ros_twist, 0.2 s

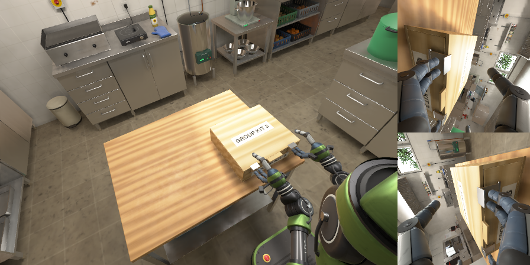R 441 -138 161, 94 1 -34, -34 7 -94, 89, tips 0 -54 146, 12 53 146, -12 51 147. L 437 101 162, 94 1 -34, 34 7 94, 90, tips 0 54 146, 12 -53 147, -12 -53 147. Base. Camera 119 471 952, 61 -22 -76, -46 -88 -11

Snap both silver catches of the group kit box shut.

right_twist: {linear: {x: -0.099, y: 0.005, z: 0.102}, angular: {x: 0.00, y: 0.00, z: 0.00}}
right_gripper: {position: 0.090}
right_thumb: {thumb_x: 0.000, thumb_y: 0.000, thumb_z: 0.000}
right_index: {index_x: 0.000, index_y: 0.000, index_z: 0.000}
right_middle: {middle_x: 0.000, middle_y: 0.008, middle_z: 0.003}
left_twist: {linear: {x: -0.104, y: 0.001, z: 0.102}, angular: {x: 0.00, y: 0.00, z: 0.00}}
left_gripper: {position: 0.090}
left_thumb: {thumb_x: 0.000, thumb_y: 0.000, thumb_z: 0.000}
left_index: {index_x: 0.000, index_y: 0.000, index_z: 0.000}
left_middle: {middle_x: 0.000, middle_y: 0.000, middle_z: 0.000}
cmd_vel: {linear: {x: 0.000, y: 0.000}, angular: {z: 0.00}}
